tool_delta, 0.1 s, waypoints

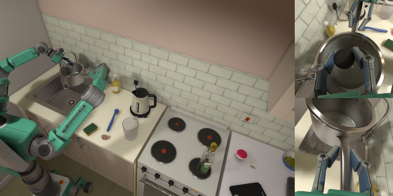R -415 930 1155, -70 59 41, 40 -15 90, 21. L -536 864 1189, 72 68 10, 12 1 -99, 37. Base. Camera 1265, 3 71 71, 100 -5 0

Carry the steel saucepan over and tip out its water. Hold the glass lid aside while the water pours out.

R506499503499502500479 L497498495500502501464 B497483491
